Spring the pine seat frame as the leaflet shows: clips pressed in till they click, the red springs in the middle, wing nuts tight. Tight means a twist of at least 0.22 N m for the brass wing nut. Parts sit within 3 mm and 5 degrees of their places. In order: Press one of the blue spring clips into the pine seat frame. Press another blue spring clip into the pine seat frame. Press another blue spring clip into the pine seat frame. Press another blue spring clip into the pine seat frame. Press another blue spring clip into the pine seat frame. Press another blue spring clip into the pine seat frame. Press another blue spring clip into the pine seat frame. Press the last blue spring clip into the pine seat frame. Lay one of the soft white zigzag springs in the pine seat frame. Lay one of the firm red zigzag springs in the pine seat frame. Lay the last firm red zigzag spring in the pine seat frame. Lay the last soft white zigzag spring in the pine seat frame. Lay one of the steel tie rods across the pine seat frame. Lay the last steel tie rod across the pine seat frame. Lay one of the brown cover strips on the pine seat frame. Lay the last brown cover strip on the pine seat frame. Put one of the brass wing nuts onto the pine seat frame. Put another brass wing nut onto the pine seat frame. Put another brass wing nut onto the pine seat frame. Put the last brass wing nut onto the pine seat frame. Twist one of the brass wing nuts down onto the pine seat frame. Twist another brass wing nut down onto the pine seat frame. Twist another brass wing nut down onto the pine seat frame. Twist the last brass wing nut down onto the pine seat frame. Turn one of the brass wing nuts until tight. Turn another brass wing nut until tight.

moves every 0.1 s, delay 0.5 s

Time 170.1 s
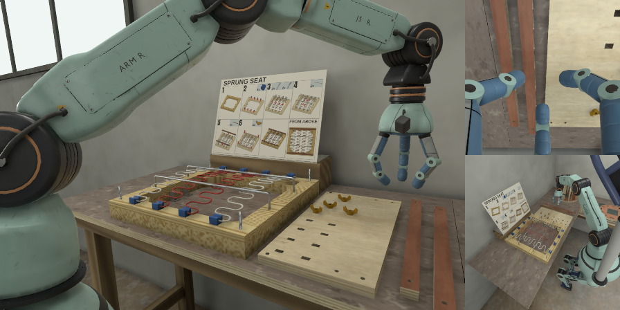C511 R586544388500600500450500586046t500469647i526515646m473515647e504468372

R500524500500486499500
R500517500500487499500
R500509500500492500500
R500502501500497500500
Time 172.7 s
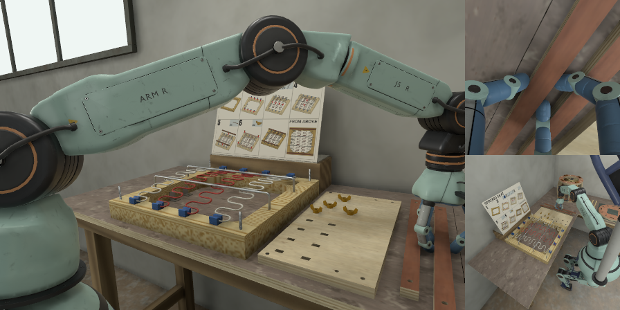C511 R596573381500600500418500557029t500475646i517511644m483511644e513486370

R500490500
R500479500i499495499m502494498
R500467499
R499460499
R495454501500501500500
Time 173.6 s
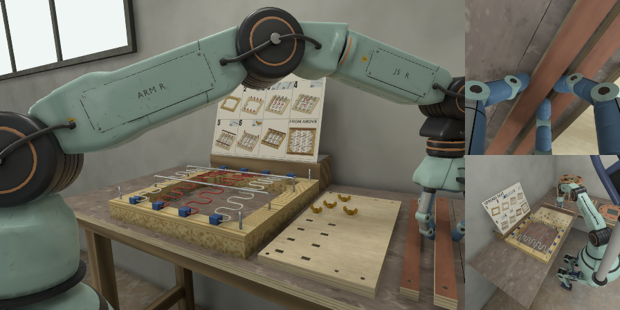C511 R596563381500600500418500557028t500475646i517511644m483511645e511480370

R453492513500516501500t500507497i496497498m504496497
R452497513499517501500
R452499512499518501500
R452499512500519501500
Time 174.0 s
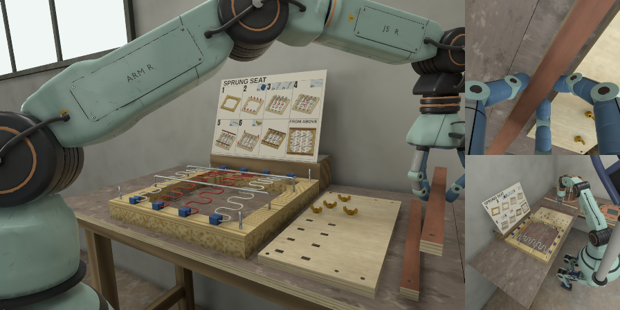C511 R588545383501600500422501562028t500475646i517511644m483511645e501463371

R452500513500519501500
R453500513499518501500
R452500513499518501500i498495499m502496499
R452499513500519500500
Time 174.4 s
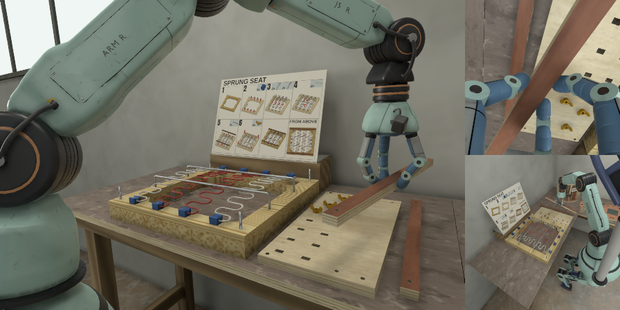C511 R567542388501600499439501579027t500475646i516511644m484511644e485447374

R452499513500519501500
R453499512500518501500
R453500512500519501500
R452500513499519501500
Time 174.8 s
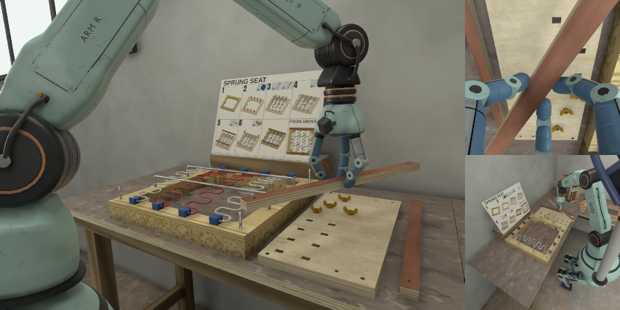C511 R546542394501600498464502593026t500475646i515511644m485511644e470438375

R452500513499519501500
R453499513500518501500
R453499513500518501500
R452500513500519501500
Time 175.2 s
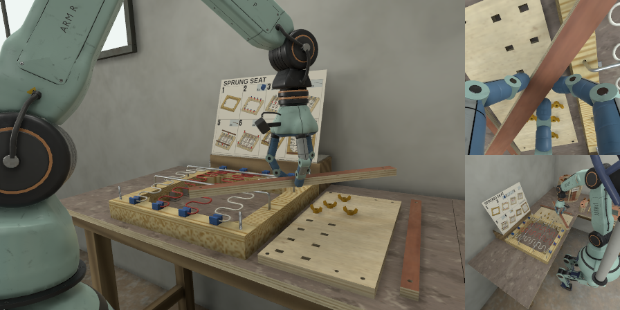C511 R525542399501600498493502600026t500475646i516511644m484511644e455431373

R452500513500519501500
R452499513500517501500
R453500513500515501500
R452501514500512501500
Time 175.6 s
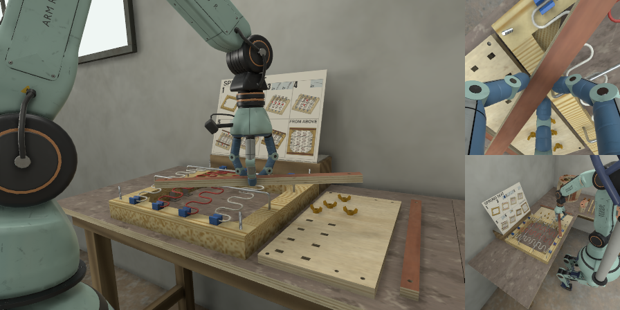C511 R504542405500600497521503598026t500475646i516511644m484511644e443427369

R454502513500508501500i499495499m501495499
R461506511501505501500
R469511509
R483514506
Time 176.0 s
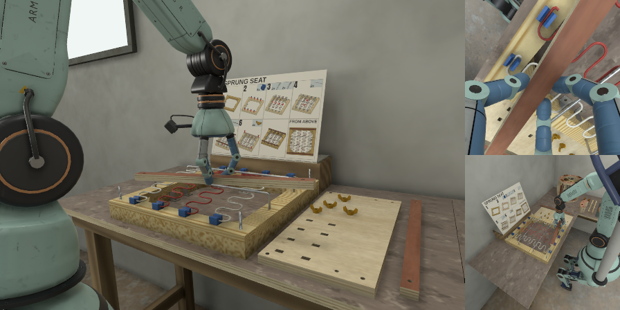C511 R482542411499600497547503588026t500475646i516511644m484511644e436425362

R495514503500500501500
R500509501
hold
hold
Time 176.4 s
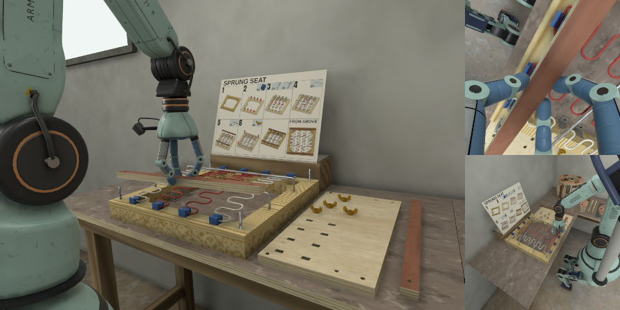C511 R464544415499600497557503582027t500475646i516511644m484511644e435424359

hold
R501500501495500505500
R501501501489500509500
R502502502486500511500
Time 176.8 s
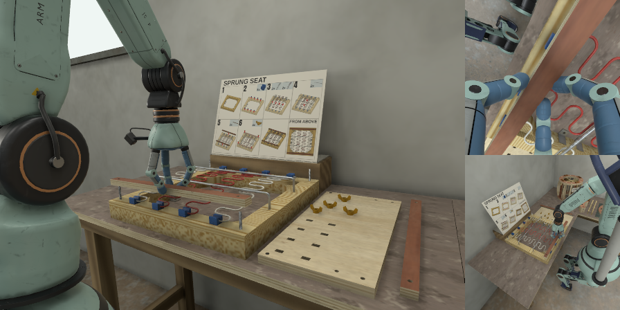C511 R461549416498600497557503582027t500475646i516511645m484511644e436425363

R502502501486499511500
R502502500487499510500
R501502501488500510500
R500501501492500506500
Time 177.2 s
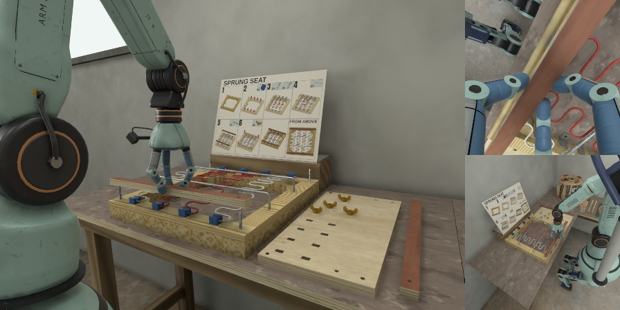C511 R461549416492599489556514582027t500475646i516511644m484511644e439426368

R500500500497500502500
R500500499
hold
R500500500501500499500
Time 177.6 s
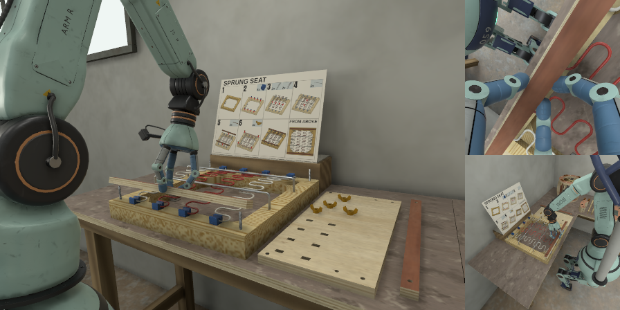C511 R461550416476592470552538577027t500475646i516511645m484511644e446431381

R499499500505500496500
R499498499510500493500
R499498498512500492500
R499498498511500493500
